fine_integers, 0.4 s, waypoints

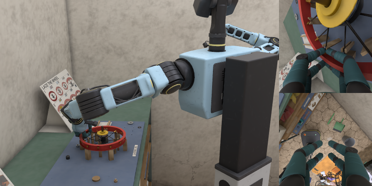R 332 -340 333, 0 0 -100, 1 -100 0, 13, tips 19 -14 131, 19 15 131, -19 15 131, -19 -14 131. L 527 351 85, 46 -48 -75, -44 61 -66, 0, tips 18 7 129, 19 -7 130, -19 -6 129, -19 5 129. Base. Camera -688 904 683, 77 -56 -30, -59 -81 -2
33238,-34047,33283,-31402,-80,39,1276,1904,-1443,13072,1857,1453,13100,-1857,1466,13057,-1857,-1399,13065,52714,35131,8484,-8721,25441,-9237,0,1816,740,12894,1857,-741,12978,-1857,-554,12902,-1857,483,12885,0,0,0

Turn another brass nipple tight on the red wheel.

33217,-34030,33309,-31407,-81,23,1272,1912,-1372,13076,1857,1408,13098,-1857,1384,13048,-1857,-1399,13061,52735,35098,8528,-8003,26363,-7195,0,1816,443,12795,1857,163,12576,-1857,146,12602,-1857,-117,12585,0,9,3
